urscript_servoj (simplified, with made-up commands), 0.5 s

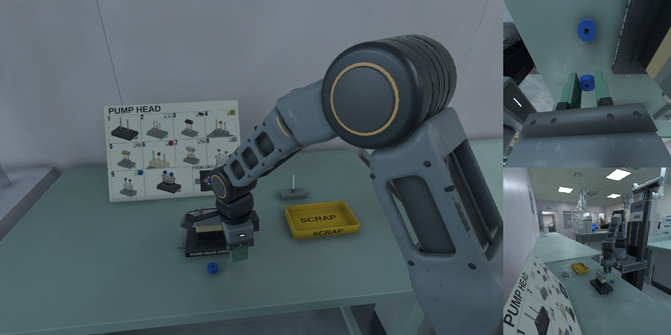R joints -39 26 110 0 43 116, 393 273 60, 0 0 -100, 97 23 0, 24. Torso joints 456. Base. Camera -86 253 544, 87 -3 -49, -5 -100 -2
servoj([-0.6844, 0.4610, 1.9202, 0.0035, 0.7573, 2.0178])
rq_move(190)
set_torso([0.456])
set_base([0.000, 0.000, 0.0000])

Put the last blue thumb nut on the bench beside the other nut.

servoj([-0.6844, 0.5500, 1.9305, 0.0021, 0.6582, 2.1988])
rq_move(255)
